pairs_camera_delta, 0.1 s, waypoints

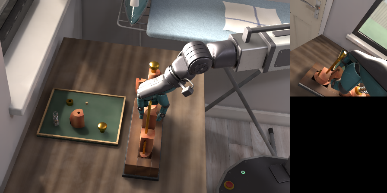R 10 56 1220, -7 81 58, -99 -12 5, 14, tips 15 20 122, 16 67 123, 7 32 70, -8 28 65, -17 31 56. Base. Camera 1053, 9 -72 -69

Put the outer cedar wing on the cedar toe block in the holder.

position x=-1 y=+7 z=+8 rotation rx=-0.1 ry=+0.0 rz=-0.6 grip=-13 thumb thumb_x=+0 thumb_y=+11 thumb_z=-2 index index_x=+1 index_y=-10 index_z=-1 middle middle_x=+0 middle_y=+0 middle_z=+1 ring ring_x=+0 ring_y=+0 ring_z=-2 little little_x=+1 little_y=+0 little_z=+1 | base forward=+0 left=+0 turn_left=+0.0
